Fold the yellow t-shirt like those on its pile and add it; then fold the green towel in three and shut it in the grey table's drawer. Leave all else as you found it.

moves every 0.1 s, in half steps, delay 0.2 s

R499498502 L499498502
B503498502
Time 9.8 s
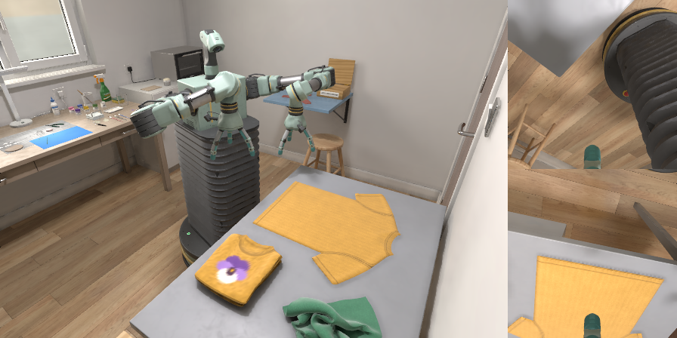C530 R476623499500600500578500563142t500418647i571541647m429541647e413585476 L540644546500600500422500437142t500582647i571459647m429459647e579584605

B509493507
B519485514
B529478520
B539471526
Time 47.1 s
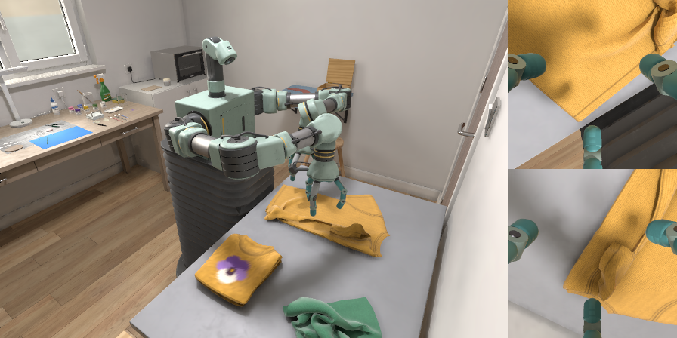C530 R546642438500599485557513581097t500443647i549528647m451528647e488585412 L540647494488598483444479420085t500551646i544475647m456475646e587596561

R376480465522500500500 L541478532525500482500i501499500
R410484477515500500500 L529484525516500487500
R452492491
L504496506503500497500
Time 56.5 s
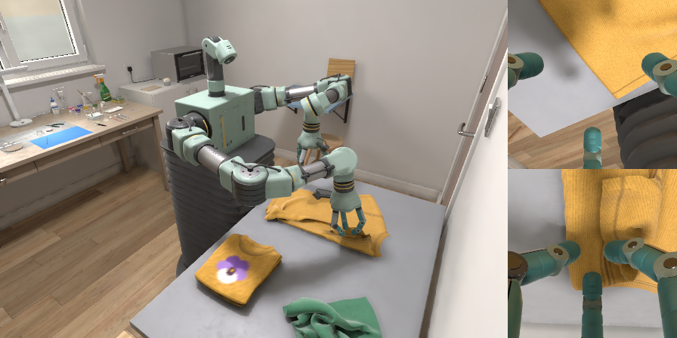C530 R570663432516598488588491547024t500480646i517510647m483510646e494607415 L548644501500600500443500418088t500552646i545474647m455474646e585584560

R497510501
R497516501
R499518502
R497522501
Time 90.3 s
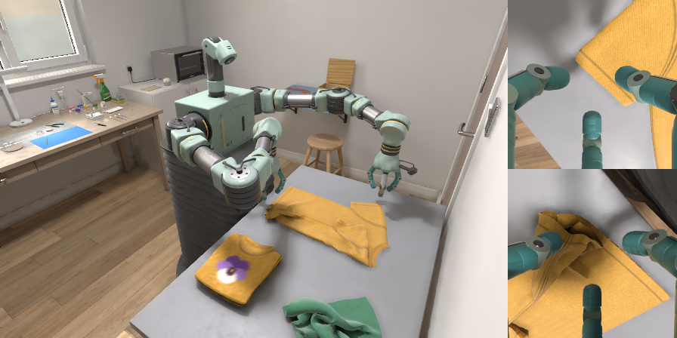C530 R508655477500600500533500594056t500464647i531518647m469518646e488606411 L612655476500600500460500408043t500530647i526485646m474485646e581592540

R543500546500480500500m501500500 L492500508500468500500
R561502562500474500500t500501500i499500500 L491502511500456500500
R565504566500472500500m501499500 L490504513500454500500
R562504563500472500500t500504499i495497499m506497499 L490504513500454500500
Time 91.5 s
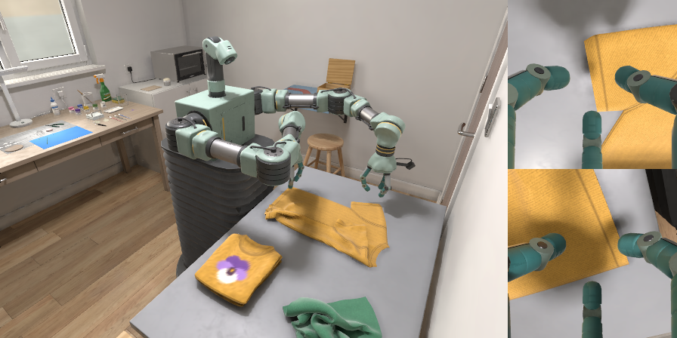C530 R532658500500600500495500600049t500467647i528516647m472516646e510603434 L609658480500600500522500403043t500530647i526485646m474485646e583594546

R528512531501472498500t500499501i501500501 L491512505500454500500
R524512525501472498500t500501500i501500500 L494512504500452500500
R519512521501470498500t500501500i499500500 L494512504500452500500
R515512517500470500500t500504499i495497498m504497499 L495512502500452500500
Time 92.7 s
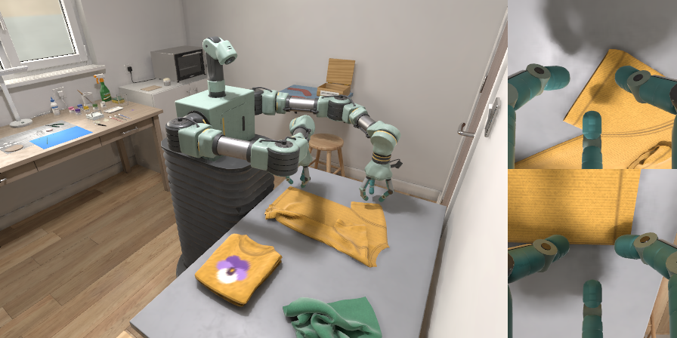C530 R542667510500600500457500590044t500470647i526515647m474515647e517604445 L608667482500600499576500435043t500530647i526485646m474485646e584602548

R497520501 L497518501
R498516499 L496516498
R498514499 L498512499
R498510499 L498510499
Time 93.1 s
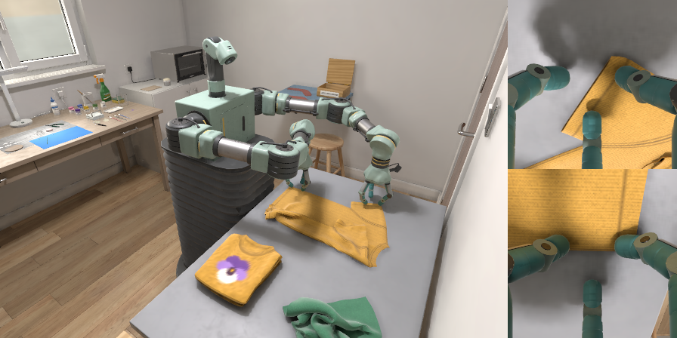C530 R542671511500600500457500590044t500470647i526515647m474515647e517607446 L608671482500600499576500435043t500530647i526485646m474485646e584605548

R498508499 L497506501
L497506501t500501500
R498508499 L497506501m499500501
hold
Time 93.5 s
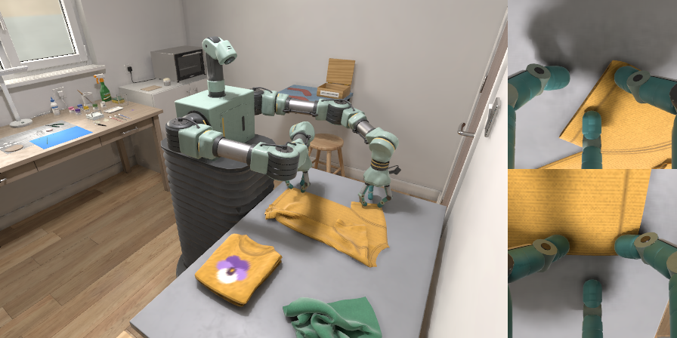C530 R542673511500600500457500590044t500470646i526515646m474515647e517608446 L608673482500600499576499435043t500529647i526485646m474485646e584606548

Ri500501501
hold
Rt500504501i497499501m503498500 Lt500497500i497502500m502502501
R500508496t500504499i495497499m507496498 L496506498t500496499i494503498m505504499
R500510494t500514495i483491493m518490492 Lt500487495i484510493m516510493
R499510491t500522490i473484485m527484484 L497508497t500479491i474515486m526516486
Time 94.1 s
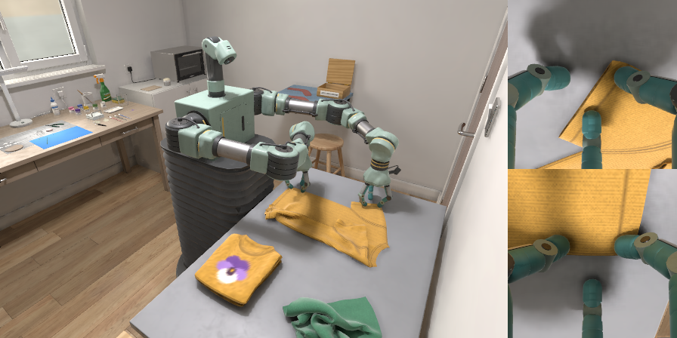C530 R542673511500600499457501590042t500471647i525514646m475514647e517608446 L608673482500600499576499435041t500528646i524486646m475485646e584606548

R499506493t500523490i474485484m526485483 L497504497t500478490i474515484m526515484
R497502492t500515493i482490489m517490489 L495500496t500484493i482510489m518510489
Rt500512495i484492491 L495496496t500488495i485508491m515508491
R499500493m515494492 L495498496t500488495i484509491m516509491
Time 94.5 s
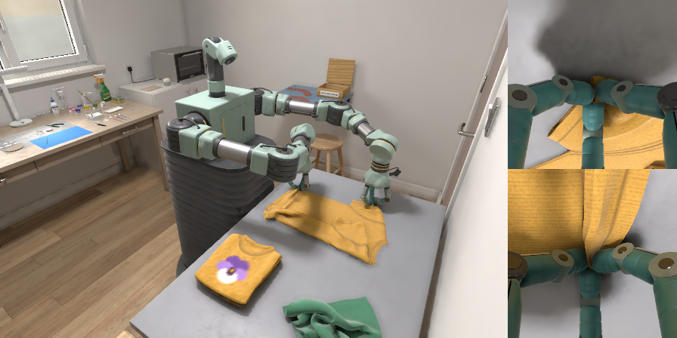C530 R543674509500600500457500590002t500488640i508504638m493501638e517609445 L608674481500600499576500435002t500512640i507497638m493496638e583607547

Rt500513494i482491490m517493491 Lt500486493i483509489m517509489
R498502495t500516492i480490488m519492489 Lt500484492i482510488m518510488
R498504495t500517492i479489488m520491488 L496502498t500483491i480510487m520511487
Rt500518491i478489486m521491487 Lt500483491i480511487
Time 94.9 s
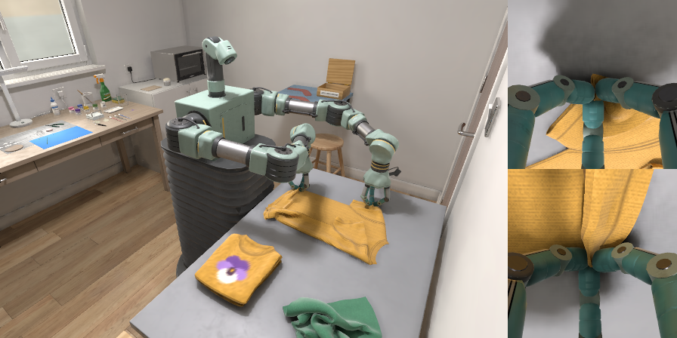C530 R543674509500600500457500590001t500489642i508503640m494501639e516609444 L608674480500600499576500435002t500511642i507497640m493497640e583607547

R498506495t500518490i477488485m521490486 Lt500482490i480512486m520511486
Rt500518489i476487483m522490484 L496504498i479512485m520512485
Lt500482489m521512484
Rm522489483 Lt500482489i479513484
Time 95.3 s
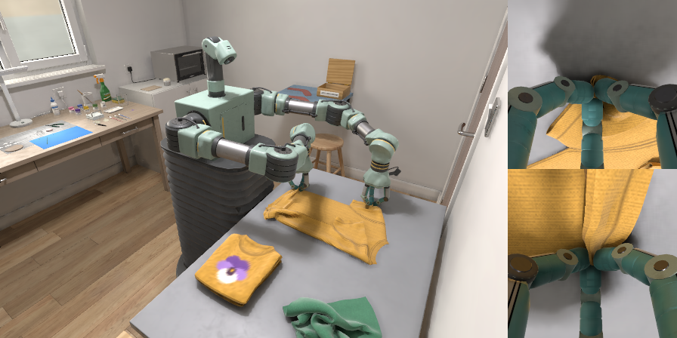C530 R543673509501600500457500590001t500490644i508504642m494502642e516609444 L608673480500600499576499435001t500510643i506496642m494496642e583607546

Li479513483
Rt500518489
Lt500481488
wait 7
R496500494 L495494496
R496494494 L493484495
R494486493 L492474492
R493480497 L492466492
R492476499 L492464494
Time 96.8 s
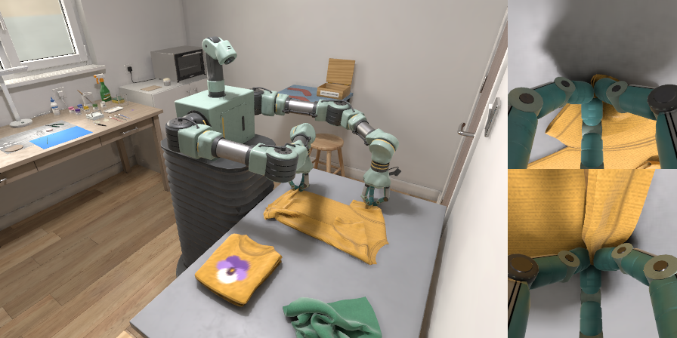C530 R543673508500600500457500590001t500490644i508505642m494502642e516609444 L608673480500600499576500435001t500510644i506496642m494496642e583606546

R492476499 L492464494
R493476497 L493466495
R495478496 L494468493
L495478496
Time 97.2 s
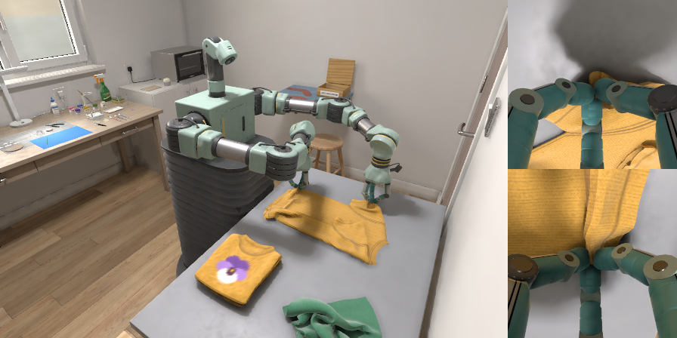C530 R542670508500600500457500590001t500490644i508504643m494501642e516606443 L607668479500600499576500435000t500510644i504495642m494496642e583603545

R496492498
hold
hold
hold
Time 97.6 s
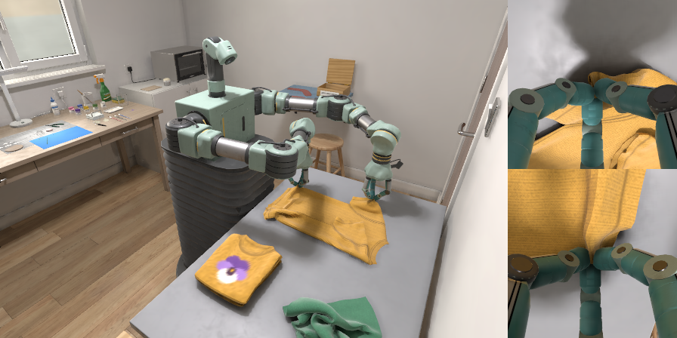C530 R542668507500600500457500590001t500490644i508504643m494501642e516605442 L606664478500600499576500435000t500510644i504496642m494496642e583600545

hold
hold
R496498498
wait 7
R492488494503500497500 L487476486502500496500
R488480488509500493500 L476454475501500492500
R485472483512500492500 L468438463503500488500
R484472480513500490500 L466438462503500488500
